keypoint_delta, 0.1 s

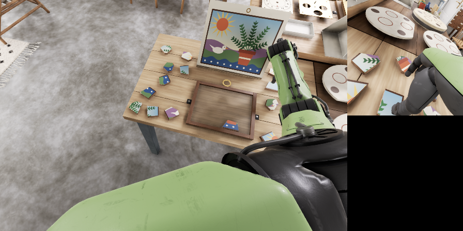R 499 634 467, 9 99 13, 92 -4 -40, 43, tips 15 7 125, 15 87 126, 7 44 75, -10 40 66. Base. Head -17 64. Camera 684, 0 90 44, 100 0 0

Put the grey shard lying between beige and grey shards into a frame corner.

R499499501495501501504500497t500500500i500500500m500500499r500500499 B500500524
